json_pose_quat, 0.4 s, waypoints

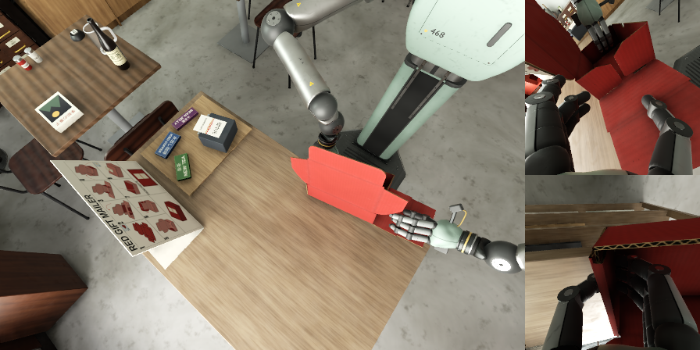R 492 -110 36, 23 18 -96, -9 98 16, 4, tips 0 -11 144, 23 10 143, 0 10 145, -23 10 144. L 500 185 121, 3 -87 -49, -73 32 -61, 78, tips 0 54 145, 23 -74 146, 0 -41 147, -23 -42 147. Base. Camera 865 -19 894, -24 -28 -93, -64 77 -6
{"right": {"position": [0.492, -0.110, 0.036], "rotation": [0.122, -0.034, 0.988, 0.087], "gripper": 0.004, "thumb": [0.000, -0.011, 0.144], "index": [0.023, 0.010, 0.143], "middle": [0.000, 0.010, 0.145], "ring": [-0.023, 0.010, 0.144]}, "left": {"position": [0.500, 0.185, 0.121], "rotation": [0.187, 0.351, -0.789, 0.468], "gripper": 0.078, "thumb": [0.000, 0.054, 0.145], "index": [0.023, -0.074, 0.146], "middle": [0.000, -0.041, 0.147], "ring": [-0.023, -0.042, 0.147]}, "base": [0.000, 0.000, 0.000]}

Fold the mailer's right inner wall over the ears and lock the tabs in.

{"right": {"position": [0.491, -0.111, 0.035], "rotation": [0.118, -0.029, 0.989, 0.085], "gripper": 0.000, "thumb": [0.000, 0.014, 0.130], "index": [0.023, 0.003, 0.140], "middle": [0.000, -0.002, 0.140], "ring": [-0.023, -0.004, 0.139]}, "left": {"position": [0.509, 0.146, 0.127], "rotation": [0.084, 0.216, -0.855, 0.465], "gripper": 0.051, "thumb": [0.000, 0.044, 0.145], "middle": [0.000, -0.022, 0.147], "ring": [-0.023, -0.023, 0.147]}}
